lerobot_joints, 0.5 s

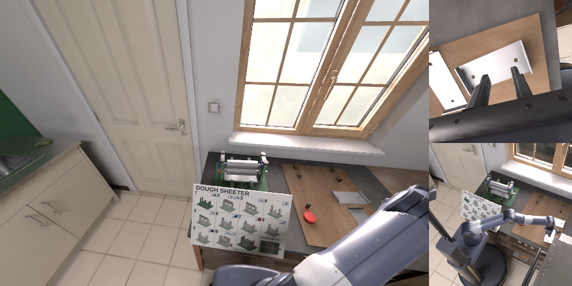R joints 59 72 36 -3 64 33, 400 -590 106, 4 -15 -99, -100 1 -4, 37. Torso joints 559. Base. Camera 27 160 798, 79 8 -61, 10 -99 0
{"j1.pos": 59.2, "j2.pos": 71.7, "j3.pos": 36.0, "j4.pos": -2.8, "j5.pos": 63.8, "j6.pos": 32.5, "grip.pos": 34, "t1.pos": 559.4, "forward.pos": 0.0, "left.pos": 0.0, "turn_left.pos": 0.0}

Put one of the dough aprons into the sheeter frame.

{"j1.pos": 64.1, "j2.pos": 74.4, "j3.pos": 36.3, "j4.pos": -3.8, "j5.pos": 60.0, "j6.pos": 21.9, "grip.pos": 34, "t1.pos": 559.5, "forward.pos": 0.0, "left.pos": 0.0, "turn_left.pos": 0.0}
